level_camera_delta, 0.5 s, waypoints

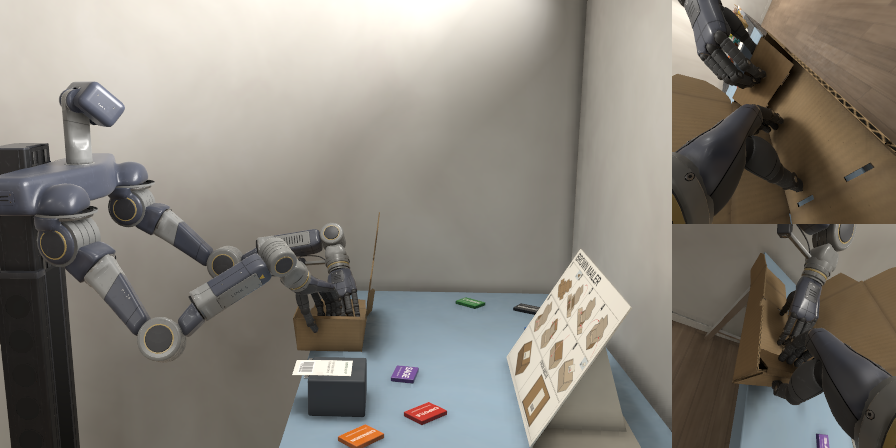R -45 572 1648, 24 97 1, 43 -12 90, 32, tips 14 24 123, 21 69 124, 4 74 124, -12 76 122, -28 78 109. L 22 622 1789, 29 95 -6, 12 2 99, 93, tips 11 8 124, 19 -102 125, 4 -98 125, -12 -100 122, -28 -100 105. Base. Camera 1486, 0 20 98, 100 1 0

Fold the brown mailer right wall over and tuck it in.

R512511502492463499501t500499500i500501500m500500499r500500500l500500500 L500523500503500502485t504491502i502506502m500499500r500500500l500500500 B500500501
